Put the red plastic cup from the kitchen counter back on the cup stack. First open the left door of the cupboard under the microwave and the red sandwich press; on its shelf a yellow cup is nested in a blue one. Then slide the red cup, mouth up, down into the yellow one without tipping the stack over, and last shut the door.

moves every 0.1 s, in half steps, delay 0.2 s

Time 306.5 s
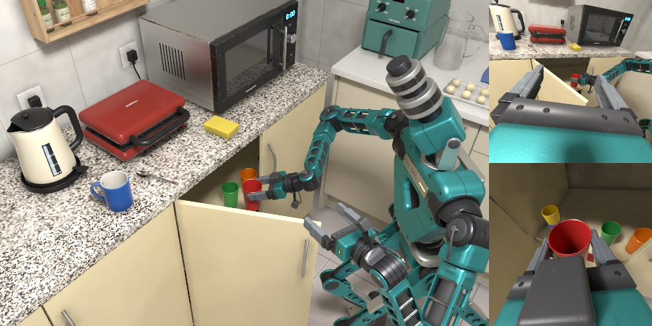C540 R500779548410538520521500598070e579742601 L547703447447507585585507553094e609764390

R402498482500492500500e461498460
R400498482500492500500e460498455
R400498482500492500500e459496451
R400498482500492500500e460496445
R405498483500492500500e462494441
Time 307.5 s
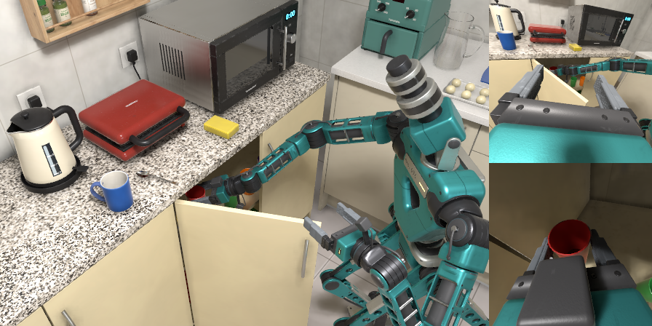C540 R449779540408539508509500600070e559739573 L547703447447507584585507553094e609765390

R479500499
hold
R498500501
hold
hold
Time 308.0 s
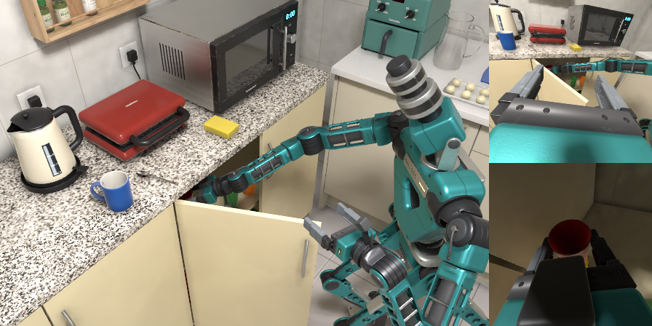C540 R442779540408539507507500600070e556738567 L547703447447507585585507553094e609764390

R502504499
R500512497
R500516497
R502518499
R500520500
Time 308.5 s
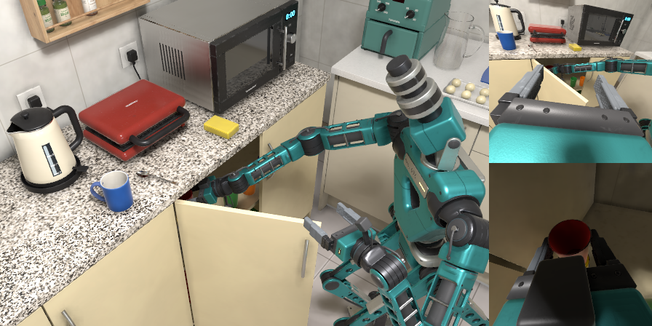C540 R442781539408539507507500600070e556740566 L547703447447507585585507553094e609764390

R500522500
R500524500
R500530500
R500534500
R500532500
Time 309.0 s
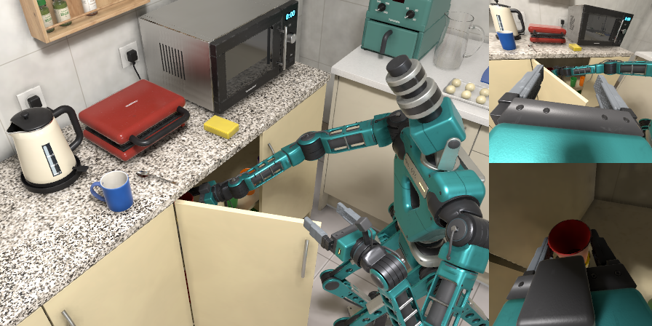C540 R442788539408539507507500600070e557743562 L547703447447507585585507553094e609764390

R501528502
R500526500
R500516500
hold
hold
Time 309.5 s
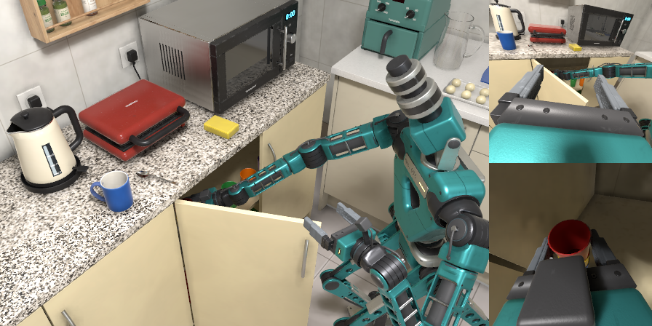C540 R442795539408538507507499600070e557746556 L547703447447507585585507553094e609764390

R502504499500498500512
hold
R500504500499500498500
hold
R500498500500500500512
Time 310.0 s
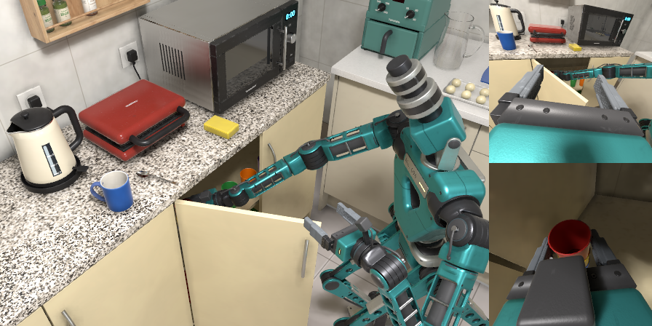C540 R442796539408538506507500600082e558746556 L547703447447507585585507553094e609765390

R512498499
R529494498
R550488499e517500580
R566484497
R563486496
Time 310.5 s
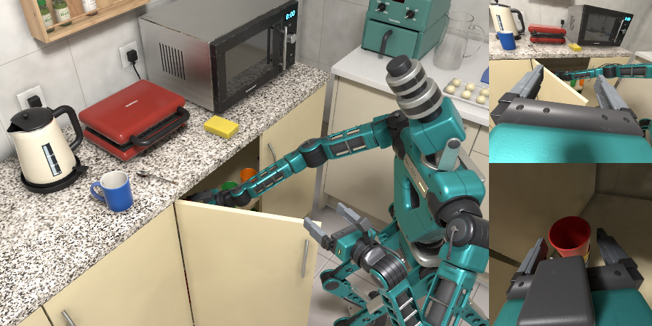C540 R446794539408538506507500600094e560746567 L547703447447507585585507553094e609764390

R549490498
R526494498
R509498498
hold
hold
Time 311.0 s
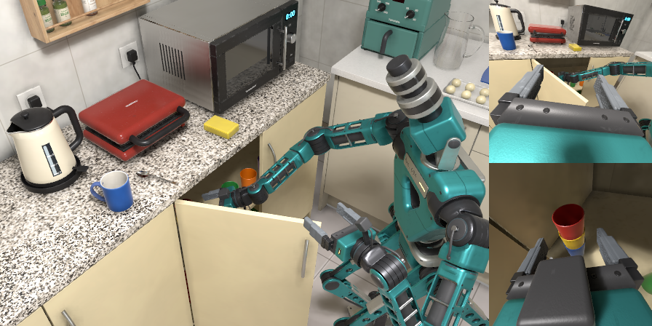C540 R459791538408538506507500600094e564747578 L547703447447507585585507553094e609764390

R507490489499496496500
R516478478498490491500
R527460463497484487500
R539448452497480480489e492452532
R547436446499482476500e487442525
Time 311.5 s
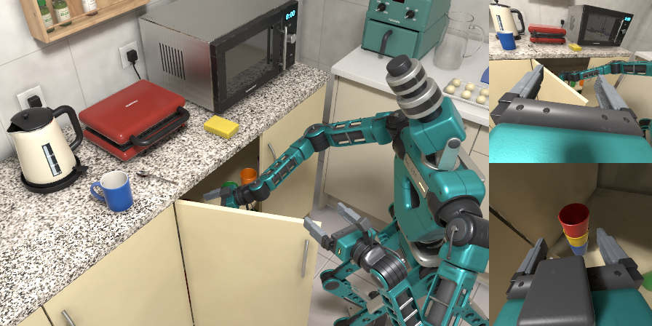C540 R462787533410544500500501600094e564743581 L547703447447507585585507553094e609764390

R551430445499486473477e484440515
R551426448501492472500
R548422455501498472478
R542416460501502472500
R539410465501506472484
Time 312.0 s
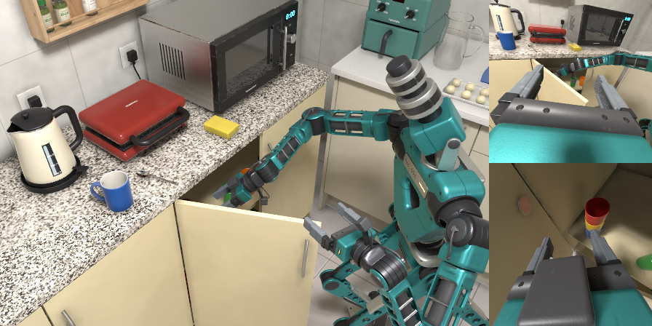C540 R476767520424564490490503599063e560728585 L547703447447507585585507553094e609765390

R537408466502510473500e473440462
R536408465503514475484e473440452
R532414457501520479500e472442438
R531422445500522480483
R529438427499524483500
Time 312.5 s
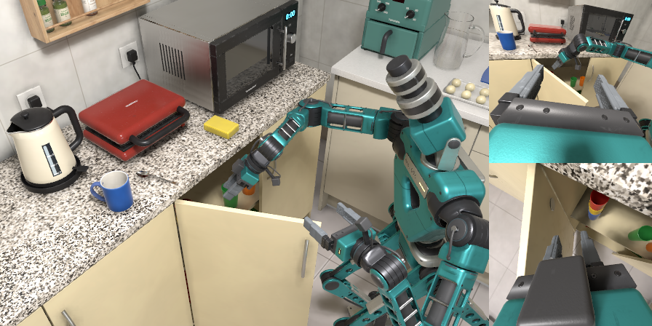C540 R486743510440580499502503600034e553713574 L547703447447507585585507553094e609765390

R525460412499524488483
R523482403499524493500
R522500404499526496487
R524524410500528497500
R525548425502530499500
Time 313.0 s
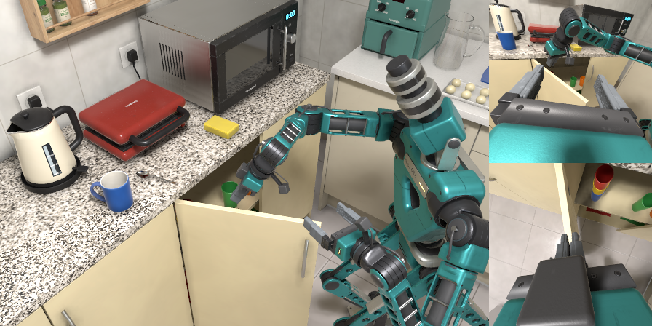C540 R493734486450586510526503597000e549705545 L547703447447507585585507553094e609764390

R526568452503530500500e511522433
R526574482504526502500
R521560504504518502500
R514538512503512500500
R507518509
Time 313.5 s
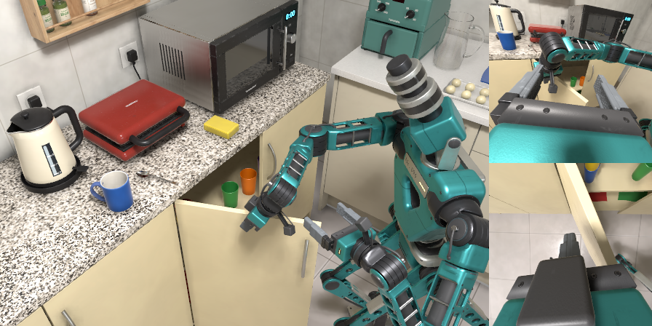C540 R500751476455585526550500587000e552712530 L547703446447507585585507553094e610764390

hold
hold
hold
R503498513
R507498528501500502500
R509500541
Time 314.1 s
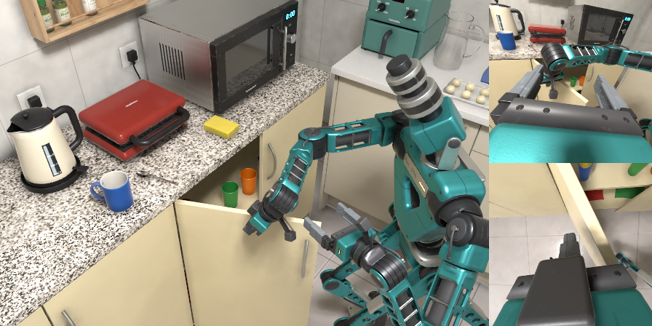C540 R500752477455586526551500586000e551713532 L547703447447507585585507553094e610764390

R511500550501498502500
R510500565501498502500
R509500577501496502500e496504582
R505500575e500500578
R501500570501500502500e504500570
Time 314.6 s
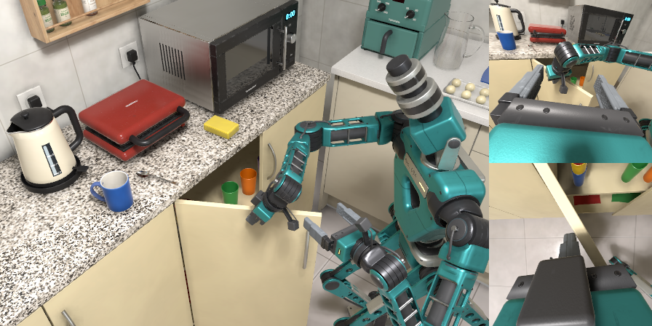C540 R503752491453585526549500587000e549715549 L547703447447507585585507553094e609765390

R497502568e506498563
R493502566501504502500
R488498563501504502500
R485498559501506502500
R483500556501506502500
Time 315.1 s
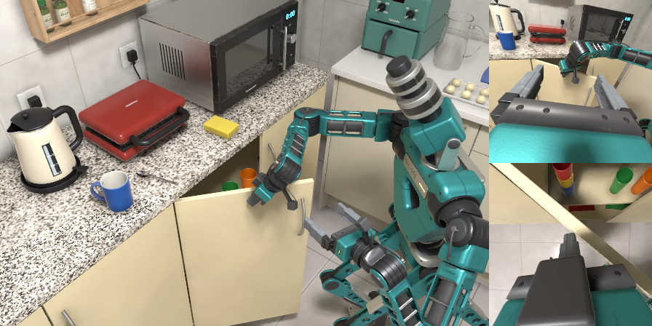C540 R503752510452583527550501587000e551715566 L547703447447507585585507553094e609765390

R483502554503506500500
R483500549503506500500
R479500544501506502500
R478500540
R480500539501504502500
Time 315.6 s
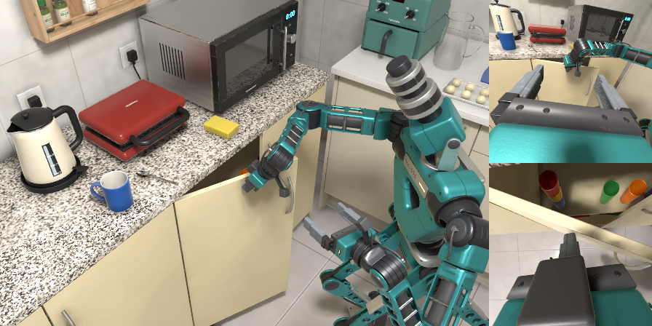C540 R498752524453583531554500584000e554716575 L547703447447507585585507553094e609765390

R480500536501504502500
R479500532501504502500e505494514
R479500529501502502500e505490514
R480498526501502502500
R480500523501502502500
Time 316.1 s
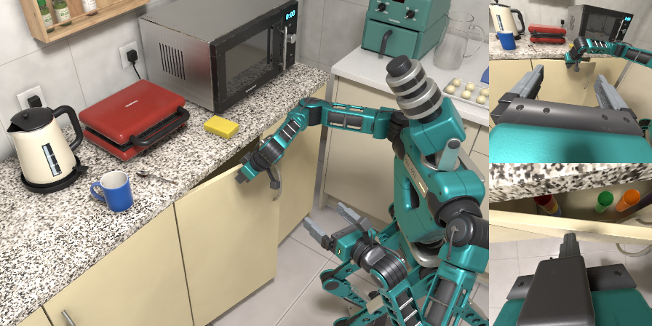C540 R492752535452581533557500582000e556715579 L547703447447507585585507553094e609764390

R483500521
R486500518501500502500
R485500514
R485500514501502502500
R487500513
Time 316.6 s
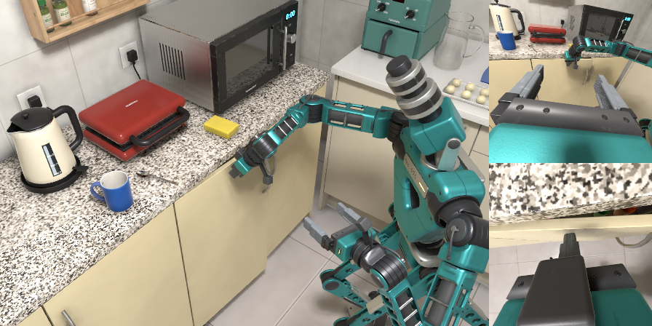C540 R487752540452581534558500582000e556714581 L547703447447507585585507553094e609765390

R492500509
R492500506
R495500504
R498500501
hold
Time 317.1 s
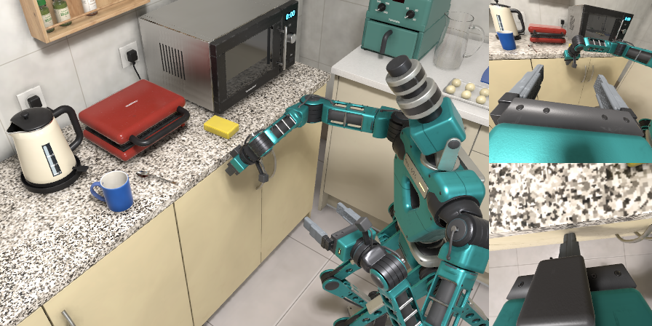C540 R484752543452580535559500581000e556715581 L547703447447507585585507553094e609765390

hold
R513496490500500500510
R527490479500500500523
R538484468
R545480463500500500540
R546478462500500500539
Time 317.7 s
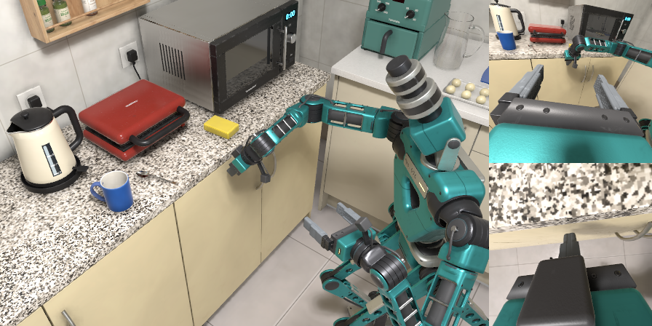C540 R490750539452580535558500581011e556714581 L547703447447507585585507553094e609765390

R544480466500500500540
R541482468500500500540e494486489
R538480468500500500540e495478486
R533482474500502500540e496470488
R525488480500500500538e497470490
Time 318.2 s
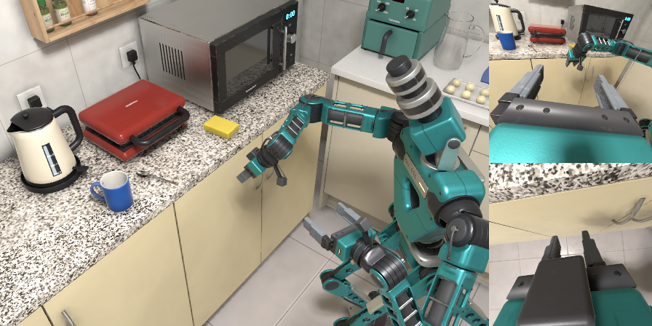C540 R500745530451580535558500581052e555711578 L547703447447507585585507553094e609764390

R514494489e499482496
Re499494496
hold
hold
R500500500
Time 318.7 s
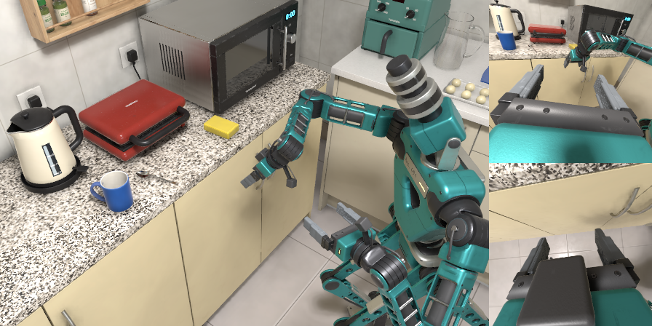C540 R505743526451580535558500581094e555707577 L547703447447507585585507553094e609765390

hold
hold
hold
hold
hold
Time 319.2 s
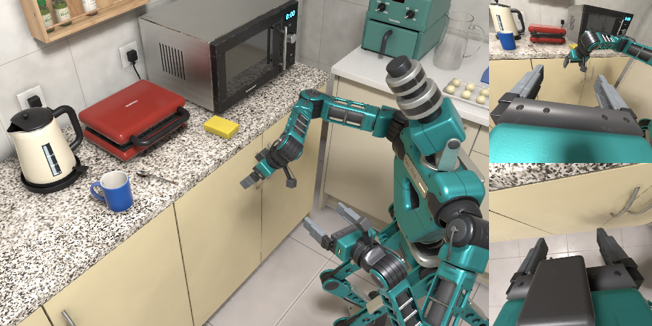C540 R505743526451580535558500581094e555707577 L547703447447507585585507553094e609765390

hold
hold
hold
hold
hold
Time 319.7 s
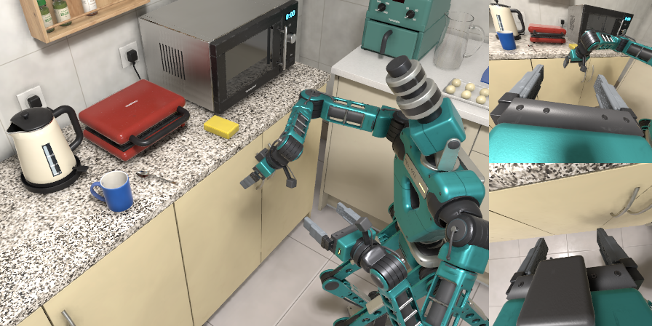C540 R505743526451580535558500581094e555707577 L547703447447507585585507553094e609765390

done
